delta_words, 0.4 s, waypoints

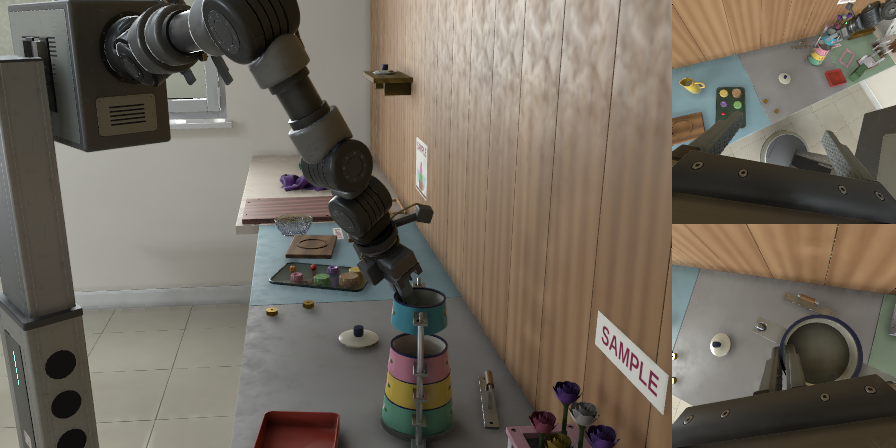R 110 446 1070, 37 86 34, 52 11 -85, 7. L -292 127 1619, 48 78 -40, -56 -8 -83, 110. Base. Camera 659, 0 28 96, 100 2 0

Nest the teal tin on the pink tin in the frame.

R down 4 tipaway 0 close 6 L right 0 B500500500
